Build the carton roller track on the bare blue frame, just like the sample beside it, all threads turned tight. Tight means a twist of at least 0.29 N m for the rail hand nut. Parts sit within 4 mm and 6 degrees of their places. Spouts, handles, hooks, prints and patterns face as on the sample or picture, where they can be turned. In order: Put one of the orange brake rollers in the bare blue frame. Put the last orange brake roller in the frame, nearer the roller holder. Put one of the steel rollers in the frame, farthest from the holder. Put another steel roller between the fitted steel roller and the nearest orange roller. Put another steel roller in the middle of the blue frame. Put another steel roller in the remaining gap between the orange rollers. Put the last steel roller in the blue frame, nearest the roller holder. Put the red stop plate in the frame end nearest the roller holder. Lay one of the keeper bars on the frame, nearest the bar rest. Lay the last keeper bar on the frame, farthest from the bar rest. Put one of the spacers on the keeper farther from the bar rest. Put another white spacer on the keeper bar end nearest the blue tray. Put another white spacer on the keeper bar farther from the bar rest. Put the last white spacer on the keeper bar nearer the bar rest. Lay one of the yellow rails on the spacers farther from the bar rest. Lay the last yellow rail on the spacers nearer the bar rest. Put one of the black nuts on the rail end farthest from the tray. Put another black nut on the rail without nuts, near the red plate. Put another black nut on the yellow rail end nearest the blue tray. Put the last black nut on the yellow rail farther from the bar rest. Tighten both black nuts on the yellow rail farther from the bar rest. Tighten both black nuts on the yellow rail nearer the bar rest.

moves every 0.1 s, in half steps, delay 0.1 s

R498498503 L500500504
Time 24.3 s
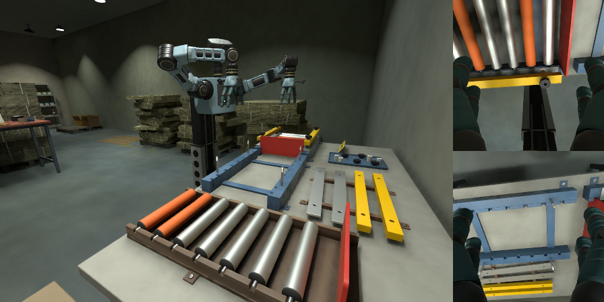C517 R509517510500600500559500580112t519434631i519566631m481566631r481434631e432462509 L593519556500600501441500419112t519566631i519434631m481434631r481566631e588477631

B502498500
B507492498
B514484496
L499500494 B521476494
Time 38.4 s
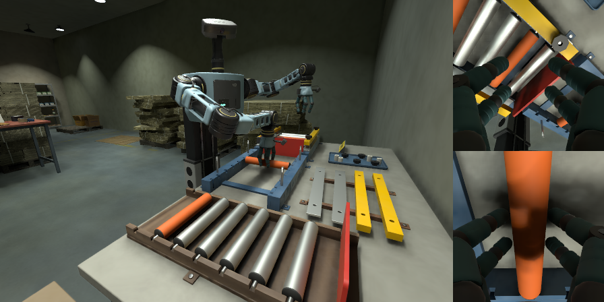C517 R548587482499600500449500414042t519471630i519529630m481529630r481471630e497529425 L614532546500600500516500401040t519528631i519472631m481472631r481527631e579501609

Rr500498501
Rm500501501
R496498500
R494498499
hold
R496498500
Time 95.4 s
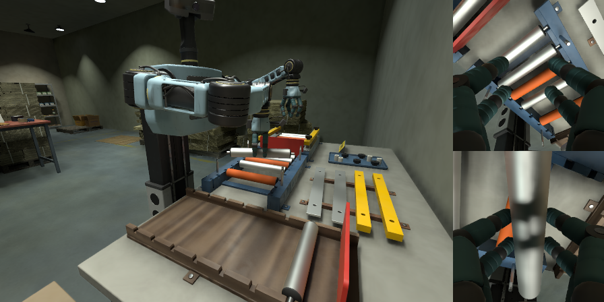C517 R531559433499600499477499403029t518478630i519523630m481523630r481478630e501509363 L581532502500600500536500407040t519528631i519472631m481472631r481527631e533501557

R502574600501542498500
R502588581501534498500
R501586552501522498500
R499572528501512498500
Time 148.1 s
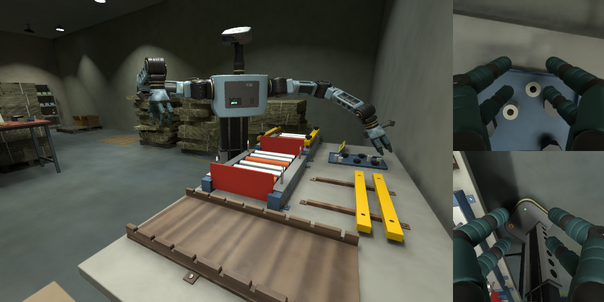C517 R430531464500600500423500564039t519472631i519528631m481528631r481472631e395495529 L700579493547587481463500407035t519525631i519475631m481475631r481525631e647503569

L495508497
L492520490502498501500
L492534490
L493540493
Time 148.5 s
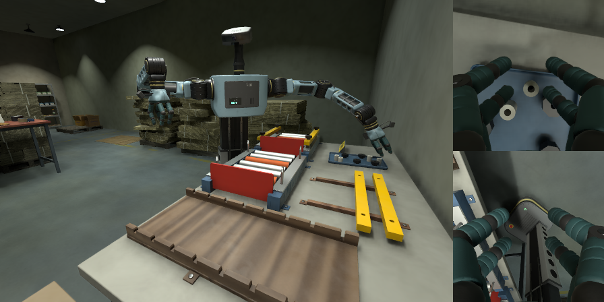C517 R430531464500600500423500564039t519472631i519528631m481528631r481472631e395495529 L700582492546587482464500407035t519525631i519475631m481475631r481525631e647502566

L496538500
L499530502t500494500i500506500m500506500r500494500
L499520502t500497500i500503500m500503500r500498500
L499512502t500495498i500508498m500508498r500493498
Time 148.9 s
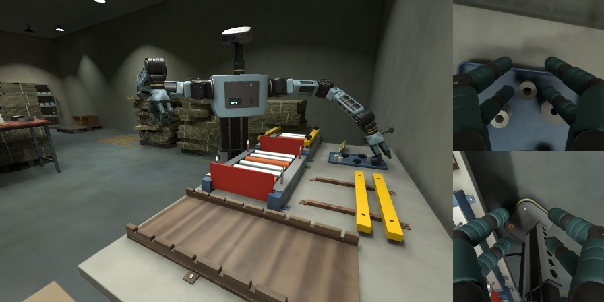C517 R430531464500600500423500564039t519472631i519528631m481528631r481472631e395495529 L699588491546587483464501407028t519522631i519478631m481478631r481522631e647502562

Lt500494500i500506500m500506500r500495500
L499502502t500495500
Li500504501m500504501
L499500502t500497500i500503500m500504500r500496500
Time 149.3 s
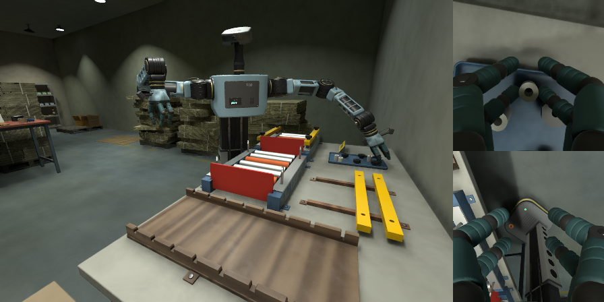C517 R430531464500600500423500564039t519472631i519528631m481528631r481472631e395495529 L699589491546587483464500407016t519516631i519484631m481483631r481518631e647502562

Lt500498499i500504498m500504498r500496499
Lt500495498i500508497m500509496r500492497
L499500502t500493497i500511495m500513494r500488495
Lm500512495
L499494502t500497499i500505498
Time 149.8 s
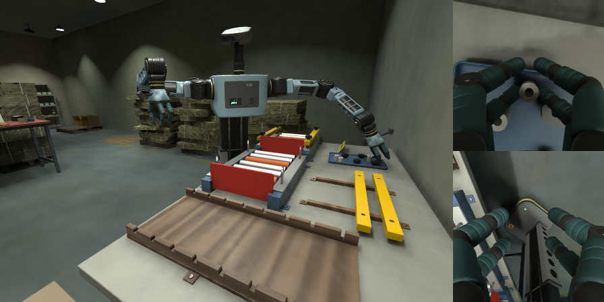C517 R430531464500600500423500564039t519472631i519528631m481528631r481472631e395495529 L699589491546587483464500407001t519510629i519493628m481485630r481517630e647502562

L496478502
L493454503i500501500
L485422502
L471398501500496500500
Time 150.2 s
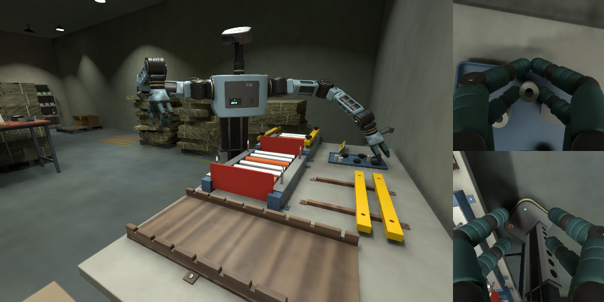C517 R430531464500600500423500564039t519472631i519528631m481528631r481472631e395495529 L699586491546587483464500407000t519509628i519495627m481485630r481517630e647502564

L448386501500492500500
L425388501500490500500
L401400500500486500500
L385418500500484500500
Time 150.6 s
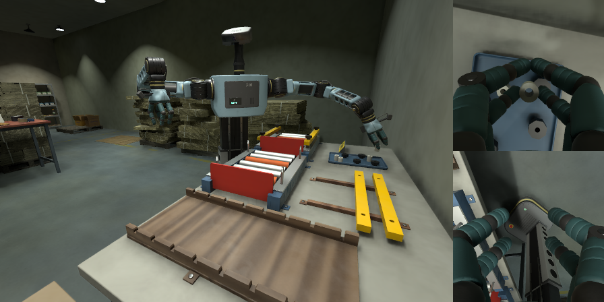C517 R430531464500600500423500564039t519472631i519528631m481528631r481472631e395495529 L690567491547587484468500405000t519509628i519495627m481485630r481517630e646503574

L372438501500482500500
L363454505500482500500
L358468506500482500500
L354478509502480501500
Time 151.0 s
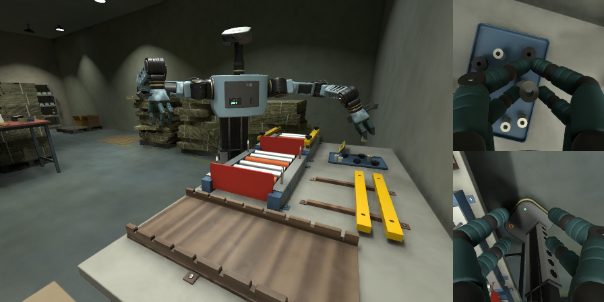C517 R430531464500600500423500564039t519472631i519528631m481528631r481472631e395495529 L669556491549586488477500403000t519509628i519495627m481485630r481517630e646503574

L353488510501480503500
L353496513501480503500
L352500515501480503500
L354500516501480503500
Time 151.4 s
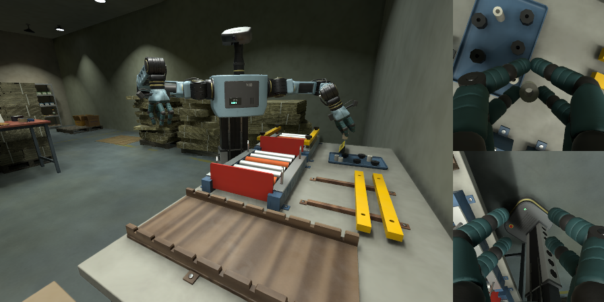C517 R430531464500600500423500564039t519472631i519528631m481528631r481472631e395495529 L645554493550587493488499401000t519509628i519495627m481485630r481517630e647500565

L355502519502480501500
L353502522502480501500e491472382
L353502525502480501500e477468369
L354502528501480503500e463468362
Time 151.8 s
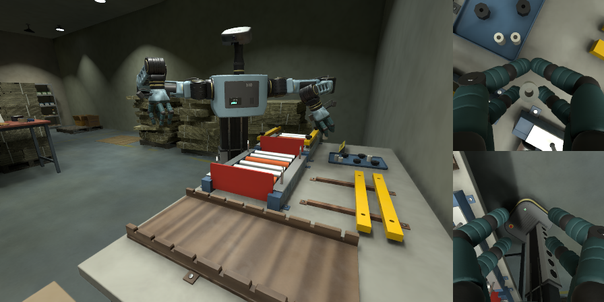C517 R430531464500600500423500564039t519472631i519528631m481528631r481472631e395495529 L624554495550586498497499400000t519509628i519495627m481485630r481517630e647497552

L355502530501480503500e447462357
L355500530502480504500e426446356
L357500534502480504500e407438361
L358500537503478502500e390434369
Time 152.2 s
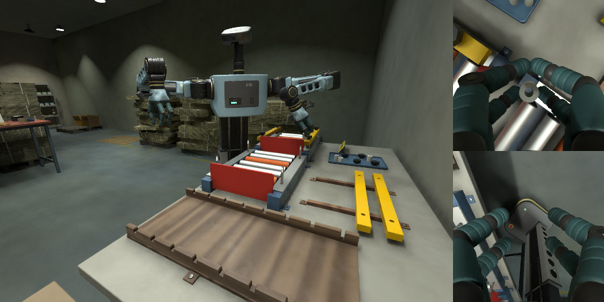C517 R430531464500600500423500564039t519472631i519528631m481528631r481472631e395495529 L596554499550587504509499400000t519509628i519495627m481485630r481517630e636488523

L358500540502478501500e378446381
L359502542502478501500e373470394
L361502543501478503500e372490410
L361504546501480503500
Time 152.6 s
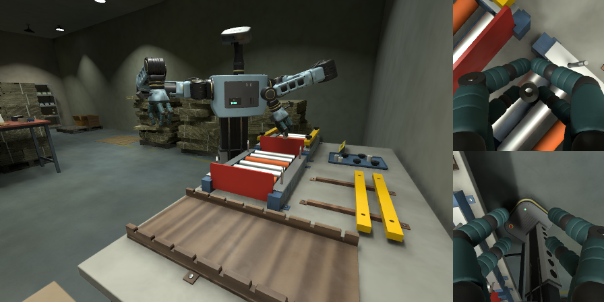C517 R430531464500600500423500564039t519472631i519528631m481528631r481472631e395495529 L576554504550586509520499402000t519509628i519495627m481485630r481517630e620481508

L360504548502480504500
L362506549502480504500
L363508552502480504500
L374510549501480503500
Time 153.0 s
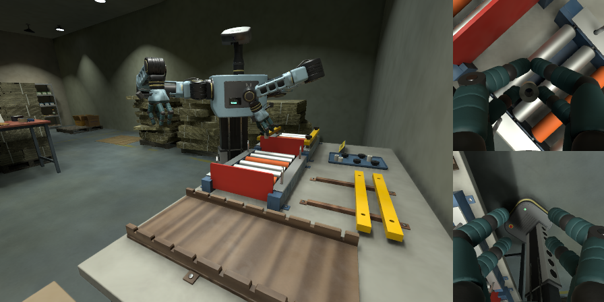C517 R430531464500600500423500564039t519472631i519528631m481528631r481472631e395495529 L550554512548586515532499405000t519509628i519495627m481485630r481517630e593483494

L397514542501484503500
L425514534501488503500
L459512522
hold
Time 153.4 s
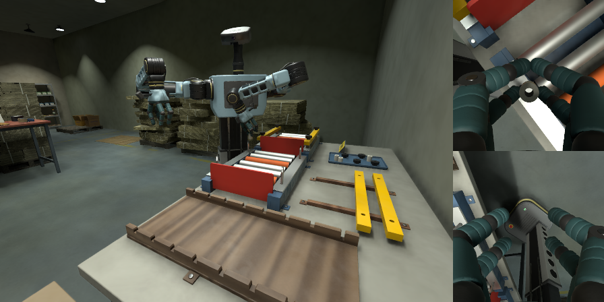C517 R430531464500600500423500564039t519472631i519528631m481528631r481472631e395495529 L533556518546586519539500408000t519509628i519495627m481485630r481517630e579486492

hold
hold
hold
hold
